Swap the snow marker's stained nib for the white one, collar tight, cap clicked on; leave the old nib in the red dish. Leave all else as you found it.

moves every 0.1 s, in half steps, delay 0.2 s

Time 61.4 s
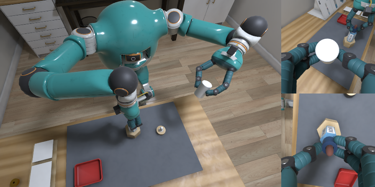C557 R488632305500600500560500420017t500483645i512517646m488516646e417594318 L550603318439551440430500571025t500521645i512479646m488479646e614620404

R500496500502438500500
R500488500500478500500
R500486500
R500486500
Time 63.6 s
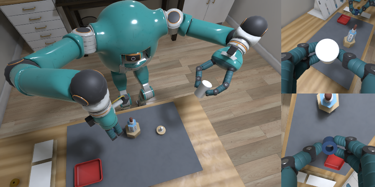C557 R473621292500600500565500424017t500483645i512517646m488516646e408589322 L550603318439551440430500571025t500521645i512479646m488479646e614620404

R493584493500536500500e480524500
R496590498500536500500
R500588500500534500500
R500580502500528500500
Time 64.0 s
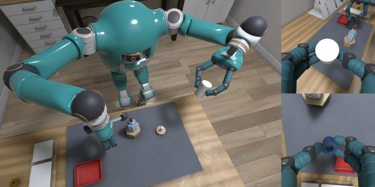C557 R469637289500600500539500408017t500483645i512517646m488516646e403594322 L550603318439551440430500571025t500521645i512479646m488479646e614620404

R500564502500522500500
R500546500500512498500
R500530500
R500514500
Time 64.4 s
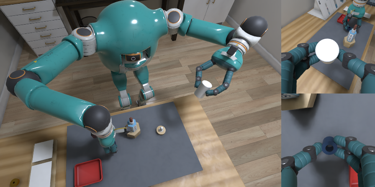C557 R468653289499600500519500402017t500483645i512517646m488516646e401600321 L550603318439551440430500571025t500521645i512479646m488479646e614620404

hold
hold
Rt500505498i500496499m500497499
Rt500500499i500499500m500499500
